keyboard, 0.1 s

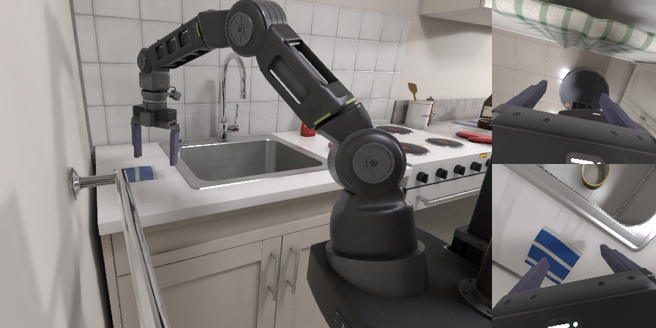R -253 275 823, -6 100 4, 95 7 -31, 108. L 142 179 14, 0 100 0, -44 0 90, 110. Camera 1246, 1 33 94, 100 -4 0

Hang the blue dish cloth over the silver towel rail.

R> a3 s3 e1
